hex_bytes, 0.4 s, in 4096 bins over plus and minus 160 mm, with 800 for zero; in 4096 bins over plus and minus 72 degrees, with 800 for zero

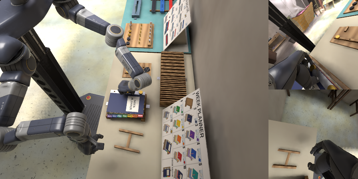R -196 770 226, 34 82 46, -48 57 -66, 29, tips 14 25 124, 23 68 126, 7 69 125, -10 40 66, -22 39 59. L -80 869 550, 1 100 0, 87 0 -50, 9, tips 20 -30 106, 18 -63 108, 7 -45 63, -10 -43 56, -22 -42 51. Base. Camera 956, -4 84 55, 100 5 0

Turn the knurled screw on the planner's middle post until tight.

800800800800800800B358008008008008008008008008008008008008008008007FB800800806800811D8680185B8157EC7A68108008008008008008008008008008017FE7FF
